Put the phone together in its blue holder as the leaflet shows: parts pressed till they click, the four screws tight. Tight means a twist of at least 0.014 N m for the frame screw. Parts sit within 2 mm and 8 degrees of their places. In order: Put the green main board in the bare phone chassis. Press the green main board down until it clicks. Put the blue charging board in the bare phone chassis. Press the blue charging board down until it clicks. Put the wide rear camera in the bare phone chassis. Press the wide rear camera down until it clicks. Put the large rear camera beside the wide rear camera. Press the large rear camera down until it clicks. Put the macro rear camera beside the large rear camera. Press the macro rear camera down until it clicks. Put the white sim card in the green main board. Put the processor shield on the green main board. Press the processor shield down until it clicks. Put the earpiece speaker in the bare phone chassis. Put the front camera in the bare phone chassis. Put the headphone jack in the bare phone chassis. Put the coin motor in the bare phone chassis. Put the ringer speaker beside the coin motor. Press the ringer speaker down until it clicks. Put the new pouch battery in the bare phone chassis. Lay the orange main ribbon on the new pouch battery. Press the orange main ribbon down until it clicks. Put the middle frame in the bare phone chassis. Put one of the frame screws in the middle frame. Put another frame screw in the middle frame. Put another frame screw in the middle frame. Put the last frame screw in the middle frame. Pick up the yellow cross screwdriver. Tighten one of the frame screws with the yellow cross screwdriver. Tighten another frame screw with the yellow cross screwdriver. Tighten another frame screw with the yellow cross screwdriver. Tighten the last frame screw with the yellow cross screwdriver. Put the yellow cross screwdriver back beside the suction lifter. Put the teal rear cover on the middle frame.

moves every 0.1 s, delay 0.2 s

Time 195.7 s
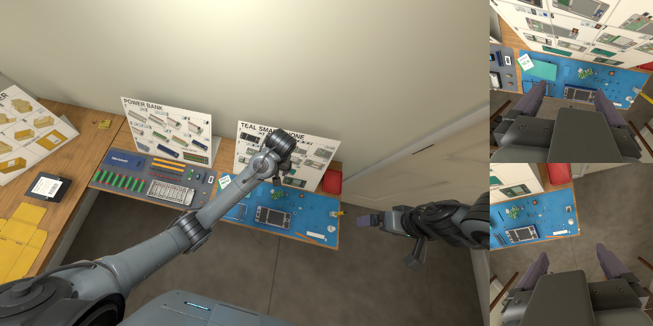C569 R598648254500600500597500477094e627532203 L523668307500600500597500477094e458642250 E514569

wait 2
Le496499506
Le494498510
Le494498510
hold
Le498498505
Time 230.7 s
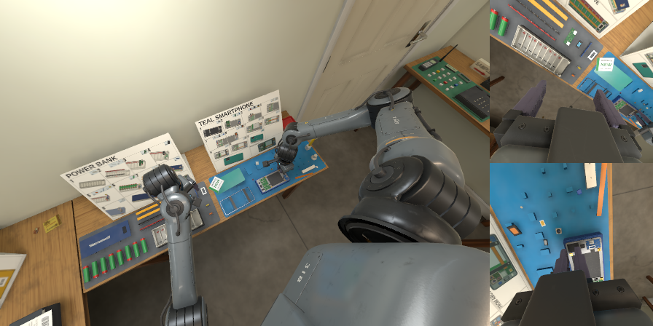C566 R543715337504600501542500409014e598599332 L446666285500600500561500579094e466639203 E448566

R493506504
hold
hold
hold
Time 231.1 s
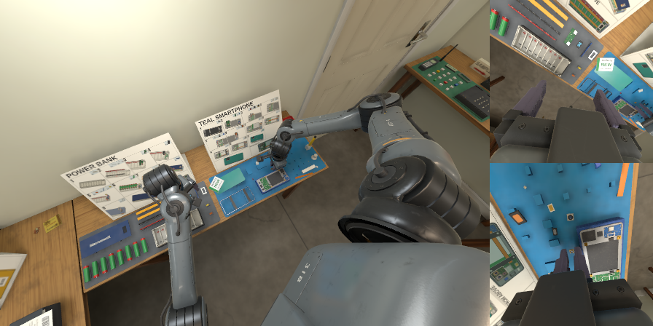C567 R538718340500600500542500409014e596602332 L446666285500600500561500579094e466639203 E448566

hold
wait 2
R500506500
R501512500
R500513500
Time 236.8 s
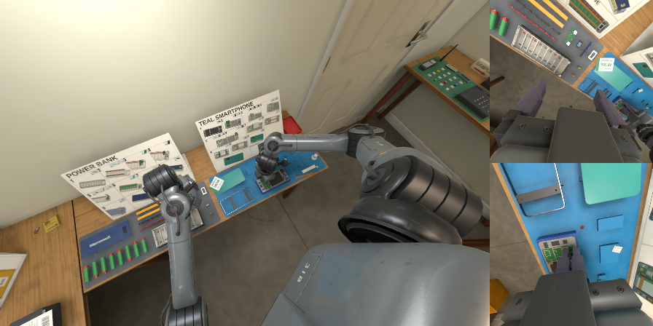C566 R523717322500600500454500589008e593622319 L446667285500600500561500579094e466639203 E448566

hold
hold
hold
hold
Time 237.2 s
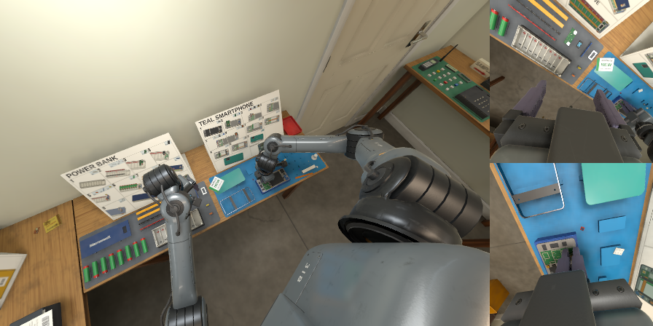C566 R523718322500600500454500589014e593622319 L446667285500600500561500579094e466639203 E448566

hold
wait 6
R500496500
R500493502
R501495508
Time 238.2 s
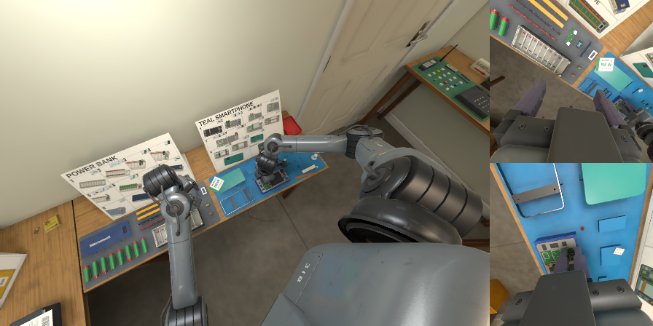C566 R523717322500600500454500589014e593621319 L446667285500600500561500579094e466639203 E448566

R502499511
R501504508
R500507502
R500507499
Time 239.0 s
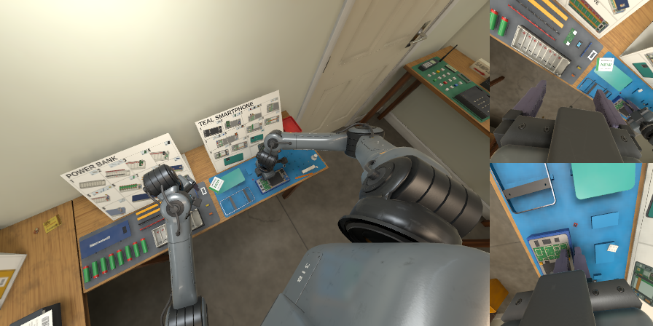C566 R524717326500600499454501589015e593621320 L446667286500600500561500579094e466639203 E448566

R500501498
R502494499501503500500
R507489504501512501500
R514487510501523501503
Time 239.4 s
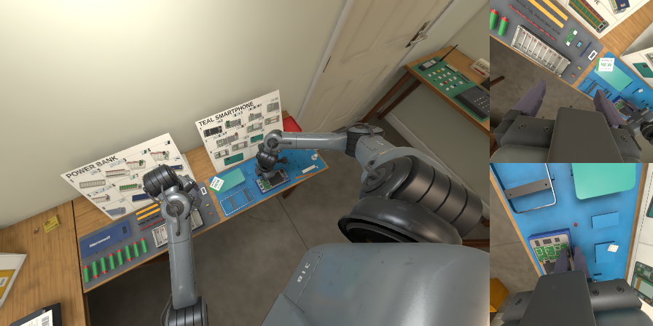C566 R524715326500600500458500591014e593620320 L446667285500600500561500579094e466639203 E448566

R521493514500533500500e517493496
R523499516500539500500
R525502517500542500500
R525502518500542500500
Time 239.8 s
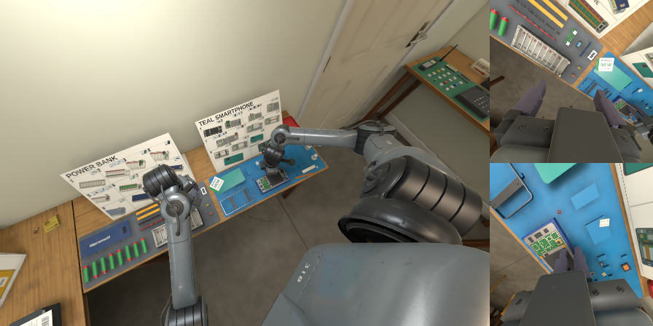C566 R533713332500600500509500600017e600617319 L446666285500600500561500579094e466639203 E448566

R525502517500542500500
R525503517500542500500
R526503517500542500500
R525503517500541500500
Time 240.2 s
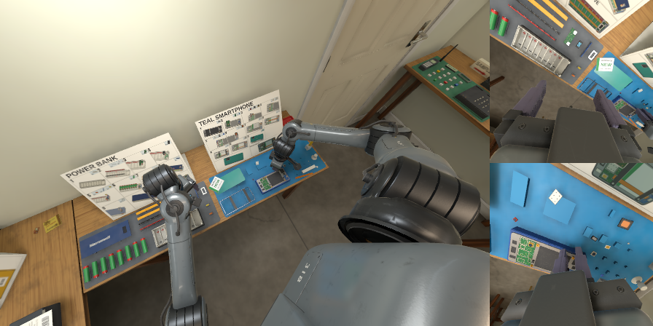C566 R544714340500600500567500574017e607614317 L446666285500600500561500579094e466639203 E448566

R521506514500536500500
R516510511500528500500
R509514506500516500500
R503515502
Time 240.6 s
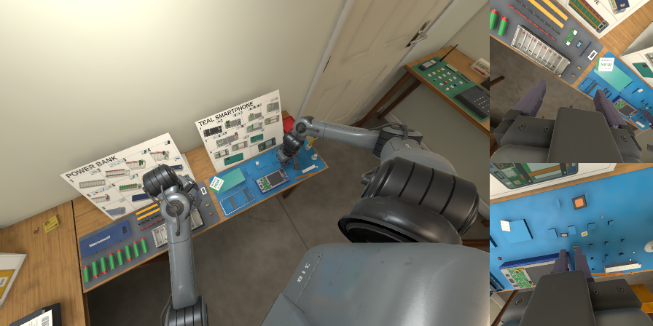C566 R552717345500600500593500536017e611614313 L446666285500600500561500579094e466639203 E448566

R500509500
hold
hold
hold
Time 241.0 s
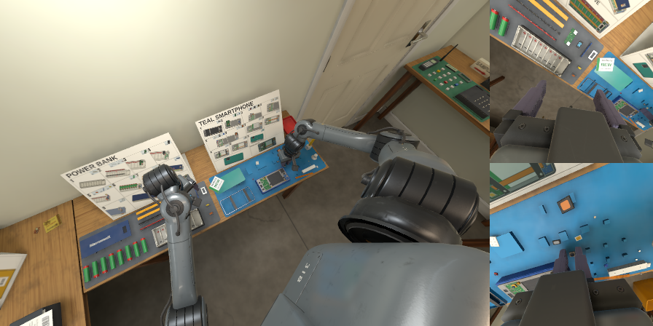C567 R553721346500600500595500532017e610616312 L446666285500600500561500579094e466639203 E448566

hold
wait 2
R500506500
R500511500
R499508500
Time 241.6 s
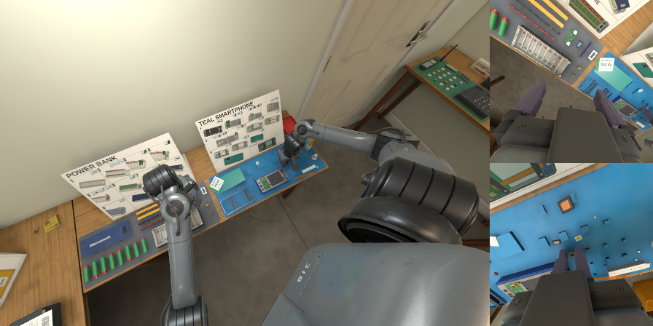C566 R553722346500600500595500532017e610617312 L446666285500600500561500579094e466639203 E448566

hold
hold
R501500500501500500492
hold
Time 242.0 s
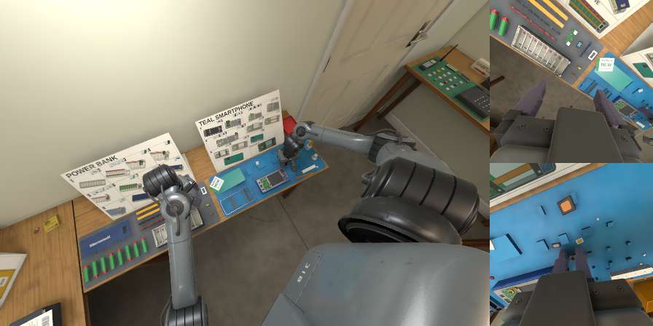C567 R553723346500600500595500532017e609618311 L446666285500600500561500579094e466639203 E448566

hold
hold
hold
hold
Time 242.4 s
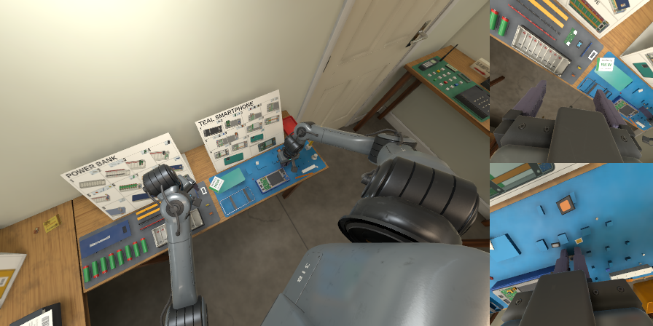C567 R553723346500600501595500532011e609618311 L446666285500600500561500579094e466639203 E448566

hold
R500500500500500500497
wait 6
R499492499
R498483499500498500500
R494475496500491500500
R489471491499483500500
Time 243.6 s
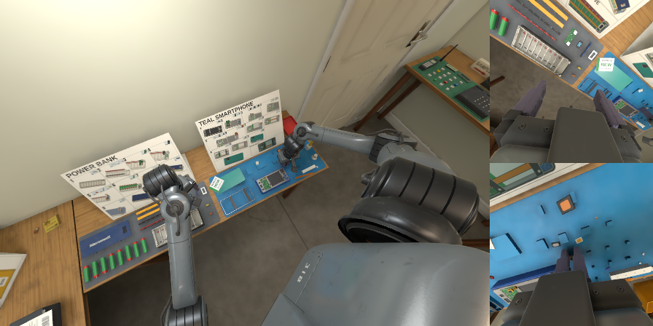C567 R553720346500600501594500533011e610616312 L446666285500600500561500579094e466639203 E448566

R483475488499475500500
R479481485500470500500
R477487482500467500500
R476491482500465500500
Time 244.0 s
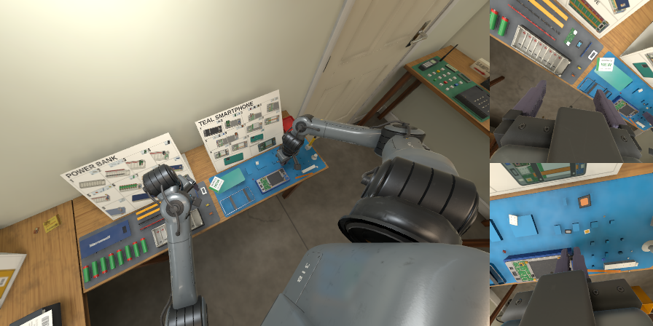C566 R546709341500600501577500564011e610611316 L446666285500600500561500579094e466639203 E448566

R475495482500463500500
R475497481500463499500
R475499481499464499500
R475501481499464500500e480506508
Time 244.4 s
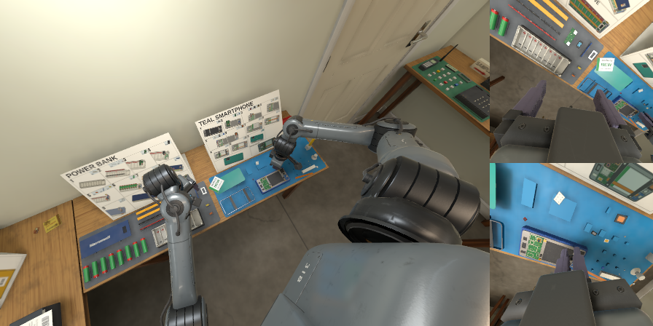C566 R536706333500600501538500593011e604614319 L446666285500600500561500579094e466639203 E448566

R477504482500466500500e481505508
R479506484500468500500
R480511485500471500500
R483515488500476500500
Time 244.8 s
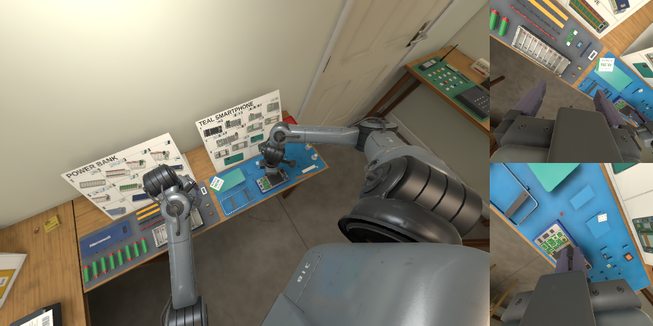C567 R526707325500600500485500599011e595618322 L446667286500600500561500579094e466639203 E448566

R489517492500484500500
R495516496500492500500
R499510498
hold
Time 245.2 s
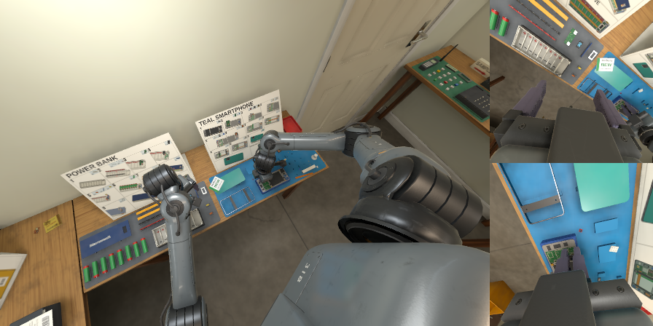C567 R520715321500600500455500589011e590622320 L446666285500600500561500579094e466639203 E448566

hold
hold
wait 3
R500504501
R500508501
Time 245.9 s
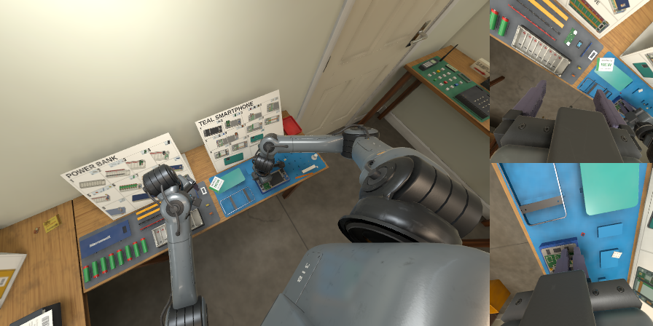C566 R520715320500600500455500589011e590622320 L446666285500600500561500579094e466639203 E448566

hold
R500502500500499500506
R500501500
hold
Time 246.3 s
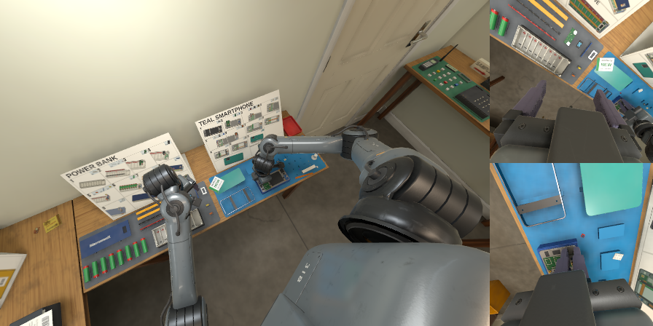C566 R520717321500600500455500589011e590623319 L446666285500600500561500579094e466639203 E448566

hold
hold
hold
hold
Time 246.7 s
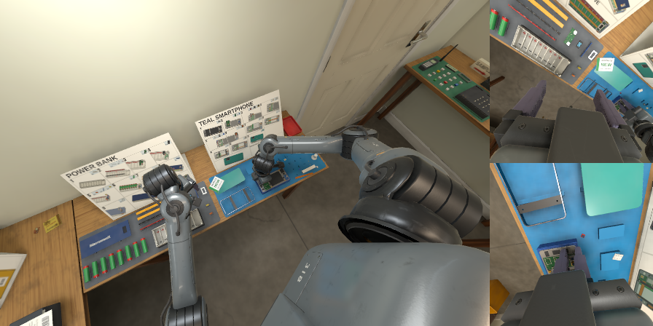C566 R520718321500600500454500589017e590623319 L446666285500600500561500579094e466639203 E448566

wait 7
R500496499
R501493498
R503495495
R505500492
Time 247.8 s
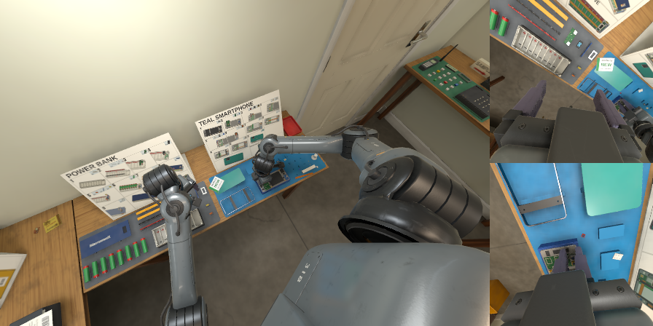C567 R520716320500600500454500589017e590622320 L446666285500600500561500579094e466639203 E448566

R504504493
R502507497
R501507500
R501509499
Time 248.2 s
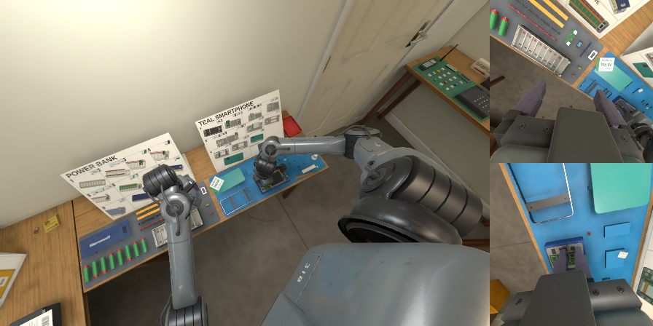C567 R521717318500600500454500589017e592622319 L446666285500600500561500579094e466639203 E448566

hold
hold
R501508499
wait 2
R501502499
R500496500499502500500
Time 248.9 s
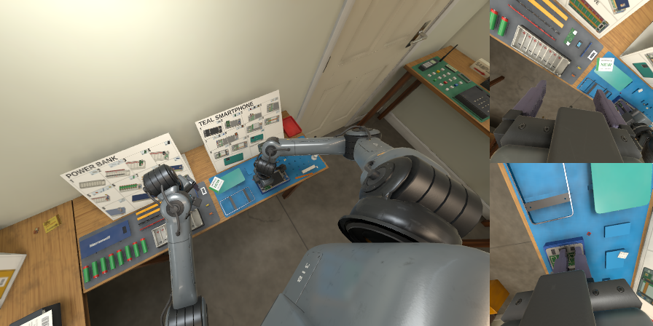C566 R521717318500600501454499589017e592622319 L446667285500600500561500579094e466639203 E448566

R495491503499507500500
R488488506500514500495
R480492510500523500500
R477499512500529500500
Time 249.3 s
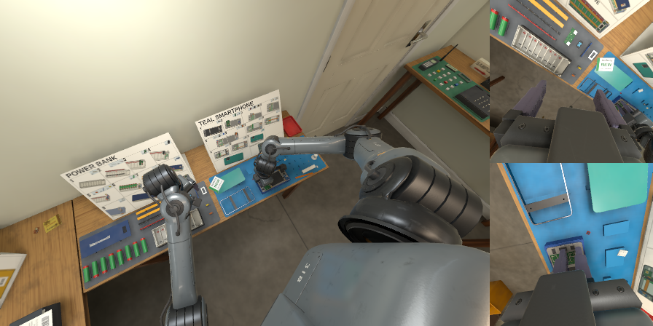C567 R519713319500600500464500593017e590623319 L446666285500600500561500579094e466639203 E448566

R477508511500528500500
R481515509500523500500
R489517506500514500500
R495514503500506500500
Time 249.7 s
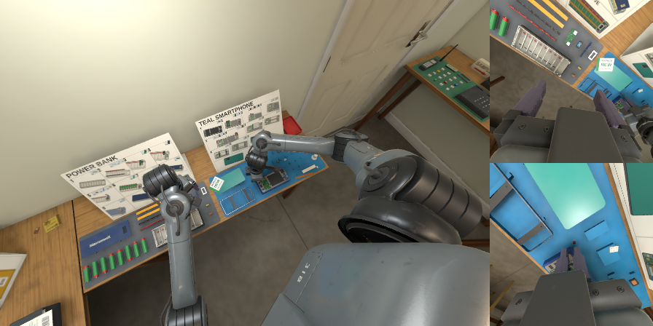C566 R510716323500600500500500600012e581629317 L446666285500600500561500579094e466639203 E448566

R499509501500502500500
hold
hold
hold
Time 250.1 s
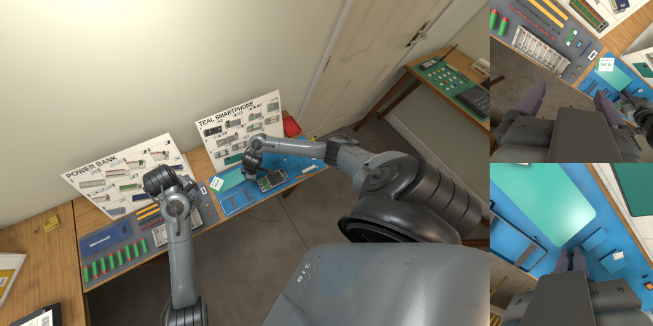C566 R508721325500600500510500600012e579630316 L446666285500600500561500579094e466639203 E448566

hold
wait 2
R500506500
R501511500500499500500
R501508499
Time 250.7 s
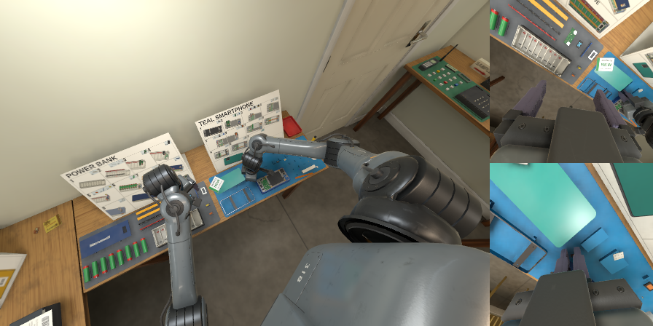C566 R508722325500600500510500600012e579630316 L446666285500600500561500579094e466639203 E448566

hold
hold
R500500500501500501494
R500500500
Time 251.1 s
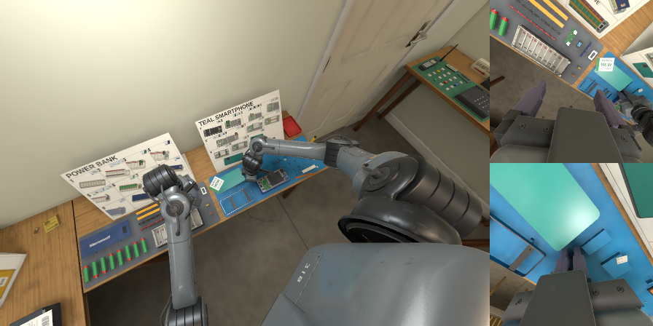C567 R508724325500600500509500600012e579631315 L446666285500600500561500579094e466639203 E448566

R500500500500500500500
hold
hold
hold
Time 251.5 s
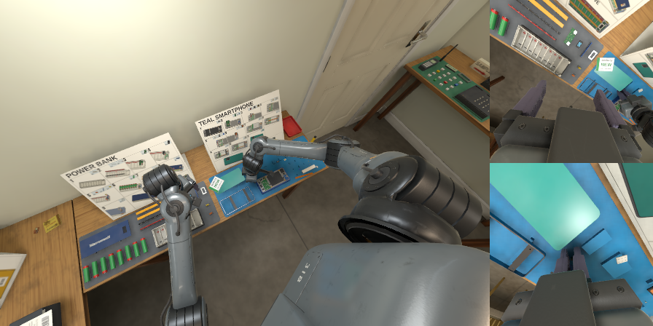C567 R508724325500600500509500600006e579631315 L446666285500600500561500579094e466639203 E448566

hold
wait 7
R500492500500498500500
R501482499500495500500
R504476498500484500500
